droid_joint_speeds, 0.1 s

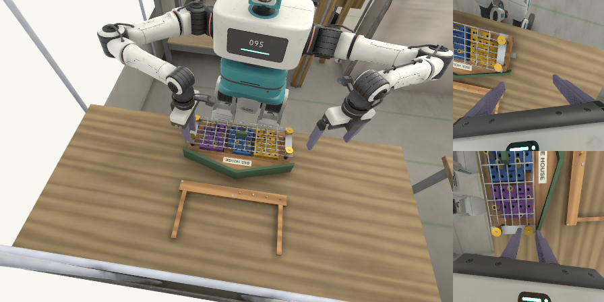R joints 96 44 -88 112 -83 94 163, 415 -168 128, 0 0 -100, 100 -8 0, 37. L joints 124 70 -106 119 108 -98 -103, 366 313 194, 0 0 -100, -47 88 0, 128. Torso joints 333. Base. Camera 882 58 878, -49 -9 -87, -24 97 4

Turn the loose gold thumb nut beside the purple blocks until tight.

[0.23, 0.35, 0.23, -0.10, 0.27, 0.37, -1.09, 0.40, 0.00, -0.01, 0.00, 0.00, 0.00, 0.00, 0.01, 0.00, 0.000, 0.000, 0.000, 0.00]
